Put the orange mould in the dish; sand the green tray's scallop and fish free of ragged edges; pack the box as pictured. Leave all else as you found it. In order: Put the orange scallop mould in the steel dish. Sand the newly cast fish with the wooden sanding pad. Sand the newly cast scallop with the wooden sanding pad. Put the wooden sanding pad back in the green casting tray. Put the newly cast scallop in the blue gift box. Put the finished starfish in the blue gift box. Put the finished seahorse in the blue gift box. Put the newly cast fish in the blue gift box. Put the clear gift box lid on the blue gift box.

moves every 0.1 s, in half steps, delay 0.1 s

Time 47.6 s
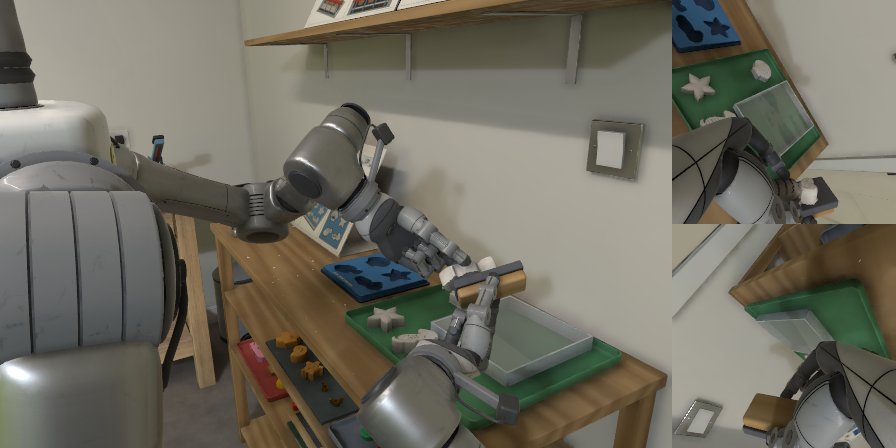C518 R549573395549441564524580556020t515526634i516576635m507549568r489546561e460624303 L543565405575536445480433428015t515472634i517428635m507452568r489453560e463567479

Rt499533488 L567480494t502471490
Rt499533488 L514494495t502471490e508502490
Rt499533488 L456510496t502471490e483522505
Rt499533488 L427518496t502472490e470530514
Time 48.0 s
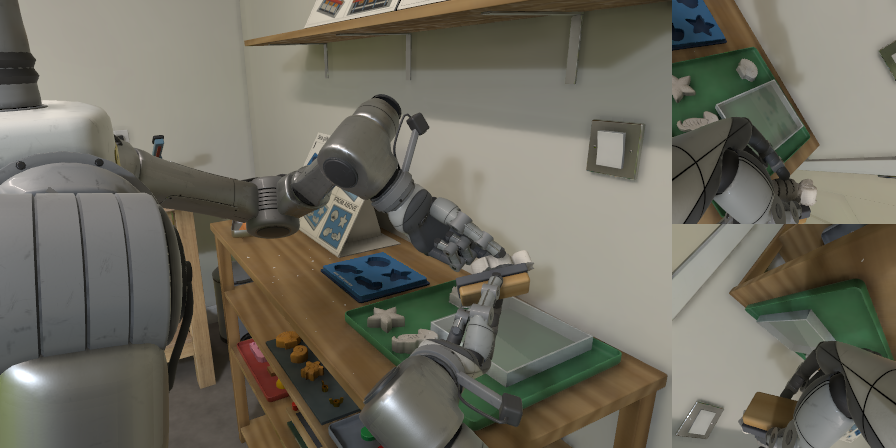C518 R549573395549441564523580556020t515526634i515576635m507549568r489546561e460624303 L548564405575536445480433428015t515471634i518428635m507452568r489453560e465566478

Rt499533488 L431520495t502472490
Rt499533488 L483506493t502472490
Rt499533488 L540490494t502472491
Rt499533488 L571480495t502472491
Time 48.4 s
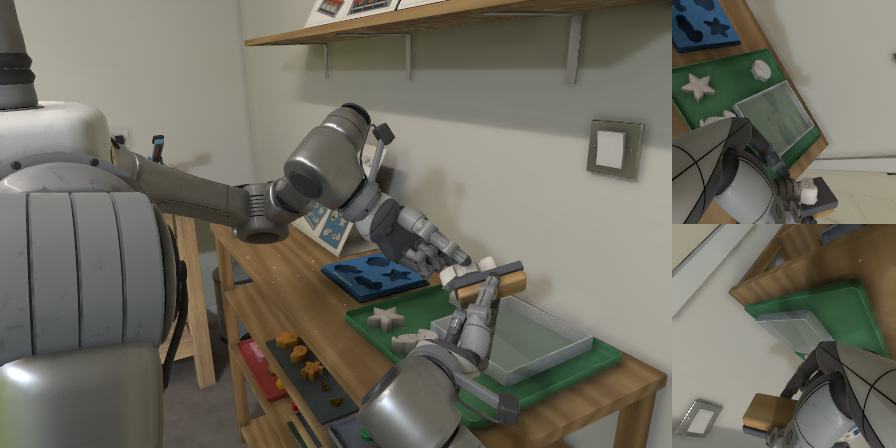C518 R549573395549441564524580556020t515526634i516576635m507549568r489546561e460624303 L543565405575536445480433428015t515471633i517428635m507452568r489453560e463567479

Rt499533488 L568482495t502472491
Rt499533488 L514494495t502472490
Rt499533488 L456508496t502471490
Rt499533488 L425518495t502472490e468532513
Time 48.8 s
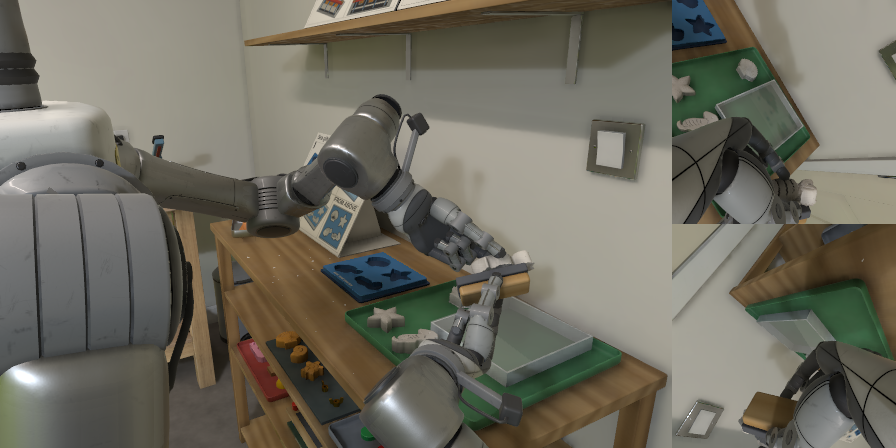C518 R549573395549441564523580556020t515526634i515576635m507549568r489546561e460624303 L548564405575536445480433428015t515471634i518428635m507452568r489453560e465565478

Rt499533488 L430520494t502472490
Rt499533488 L483506493t502472490
Rt499533488 L541492495t502472491
Rt499533488 L571480495t502472491i505534485
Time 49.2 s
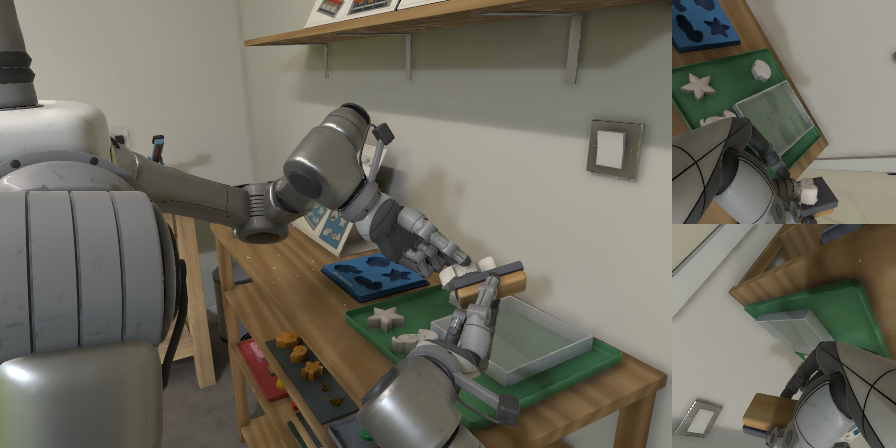C518 R549573395549441564524580556020t515526634i516576635m507549568r489546561e460624303 L543565405575536445480433428015t515471633i517428635m507452568r489453560e463567479

Rt499533488 L568480495t502472491
Rt499533488 L514494495t502472490
Rt499533488 L456510496t502471490
Rt498533488 L425518495t502471490e470532514
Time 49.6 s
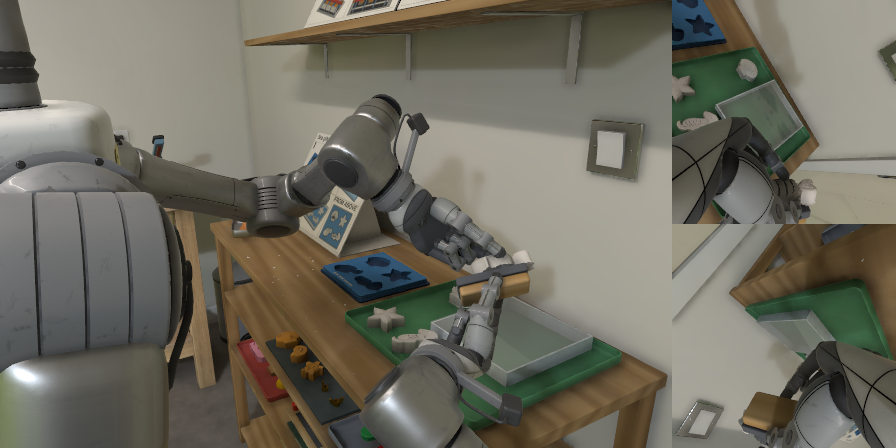C518 R549573395549441564523580556020t515526634i515576635m507549568r489546561e460624303 L548564405575536445480433428015t515472634i517428635m507452568r489453560e465565478

Rt499533488 L430520494t501472490
Rt499533488 L485506495t501472490
Rt499533488i506468489 L541490495t502472490
Rt498533488 L571480495t502471490
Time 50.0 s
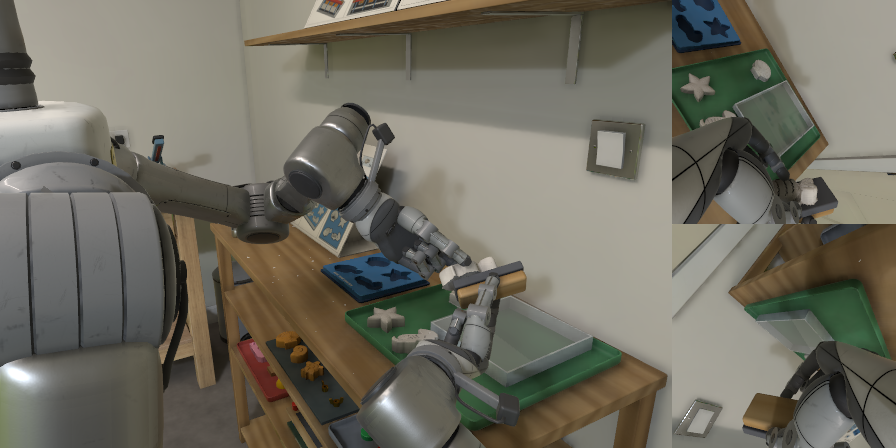C518 R549573395549441564524580556020t515526634i518576635m507549568r489546561e460624303 L543565405575536445480433428016t515472634i516428635m507452568r489453560e463567479

Rt499533488i504469489 L568482495t501472490
Rt499533488i500469489 L514496498t501472491
Rt499532488 L457516503t501472491
Rt499532488 L427528506t501472491e459534521
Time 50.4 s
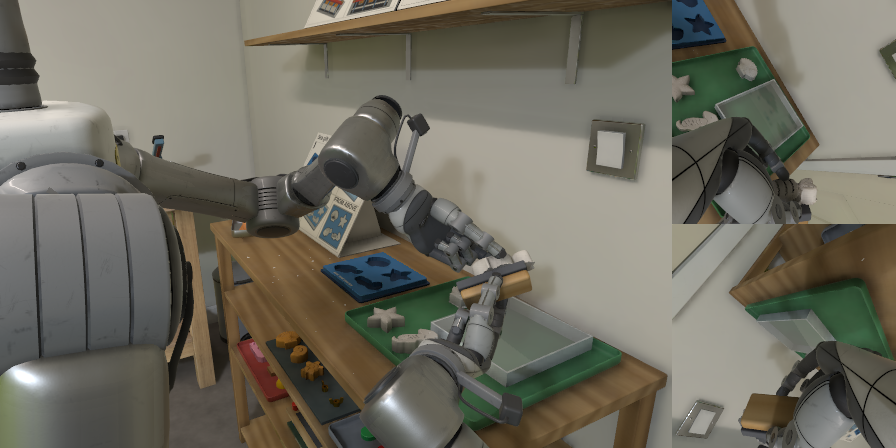C518 R549573395549441564523579556020t515527633i521576636m507549568r489546561e460624303 L548565405575536445480433429015t515472634i517428635m507452568r489453560e465566479

Rt499532489 L432528505t501472490e462534515
Rt500532489 L486510502t501471490e489512502
Rt500532489 L543490499t501471490e519488488
Rt500532489 L572478497t501471490e534476480
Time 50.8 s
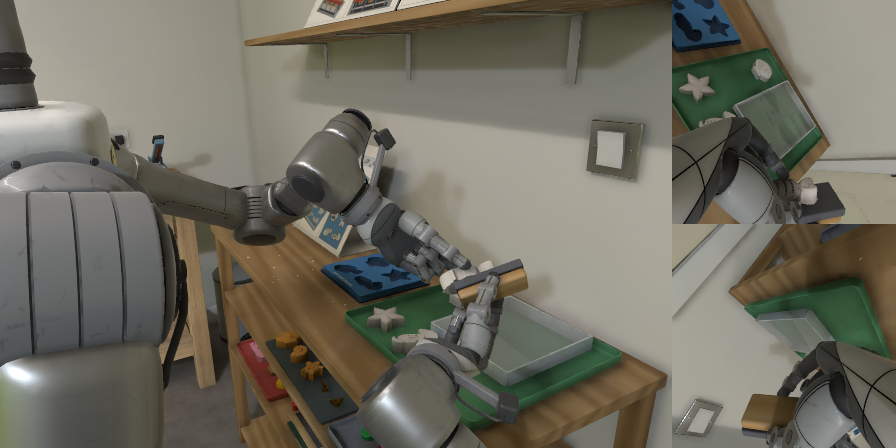C518 R549573396549441564524580556020t515527633i521576636m507549568r489546561e460624303 L544567406575536445480433429016t515472634i516428635m507452568r489453560e462568480

Rt501532489 L567480496t501472490e532478479
Rt501532489 L513492496t501472491e507496493
Rt501532489 L455508498t501471490
Rt502533488 L425518498t501472491
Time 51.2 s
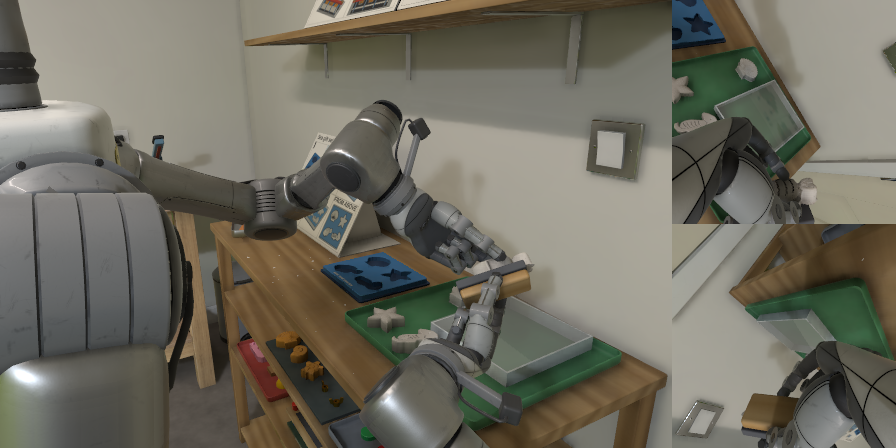C518 R549573396549441564523580556020t515527633i520576636m507549568r489546561e460624303 L548566406575536445480433429016t515472634i517428635m507452568r489453560e464567479

Rt502533488 L431520498t501472491
Rt502533489 L483506496t501472491
Rt503533489 L540488496t501472491
Rt503533489 L571478498t501472491
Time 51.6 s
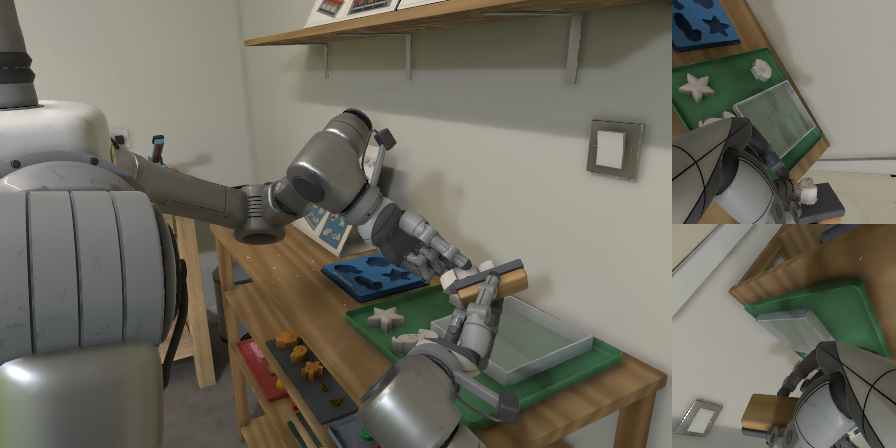C518 R549573396549441564523580556019t515527633i521576636m507549568r489546561e460624303 L544567406575536445480433429016t515472634i516428635m507452568r489453560e462568480

Rt503532488 L565480498t500472491
Rt503532488 L513494496t500471490e508502490
Rt503533488 L455508498t500471490
Rt504533488 L425518498t500472490
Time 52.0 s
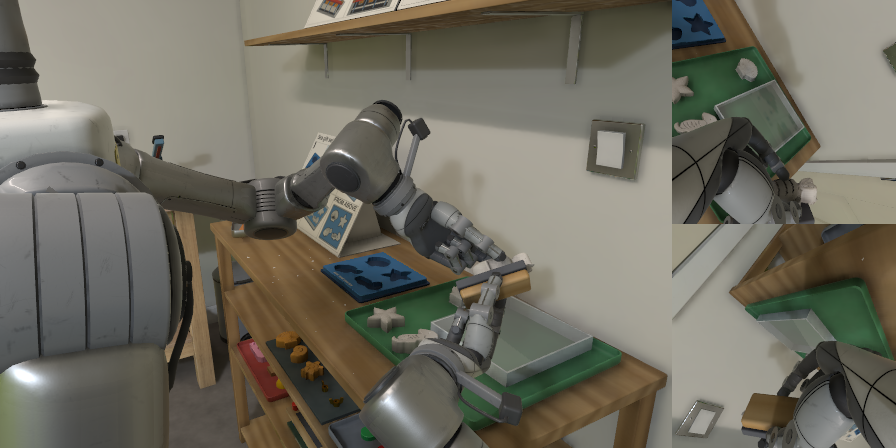C518 R549573396549441564523580556020t515527633i520576636m507549568r489546561e460624303 L548566406575536445480433429016t515472634i517429635m507452568r489453560e464567479

Rt504532488 L431518498t500471490
Rt505532488 L483506496t500471490
Rt505533488 L540490496t500472491
Rt505532488 L571480498t500472491
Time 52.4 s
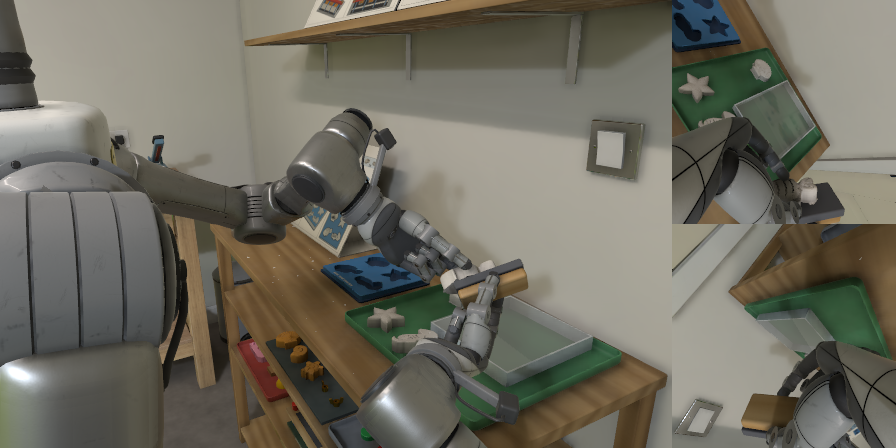C518 R549573396549441564523580556019t515527633i521576636m507549568r489546561e460624303 L544567406575536445480433429016t515472634i516428635m507452568r489453560e462568480

Rt505532488 L565478498t500472490
L511492498t500472490e508500490
L455510498t500472490
L425520498t500472490
